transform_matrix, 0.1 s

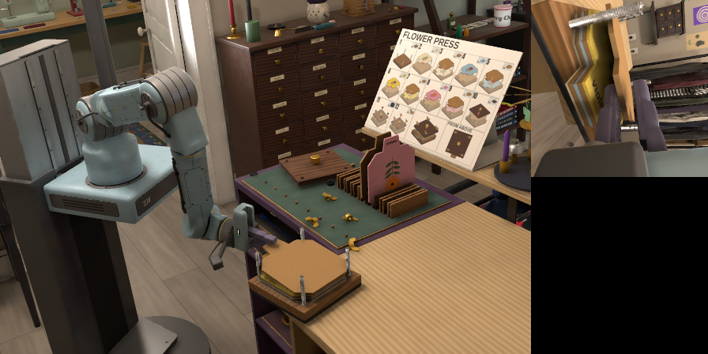R 592 -160 67, 98 -14 -10, 10 -4 99, 13. Base. Camera 1143 -1207 788, -42 80 -42, 90 42 -10
matrix: 0.149 0.096 0.984 0.592 0.988 -0.045 -0.145 -0.160 0.030 0.994 -0.101 0.067; gripper: 0.013
base: 0.000 0.000 0.000

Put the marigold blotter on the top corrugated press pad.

matrix: 0.149 0.095 0.984 0.583 0.988 -0.044 -0.145 -0.156 0.030 0.994 -0.101 0.065
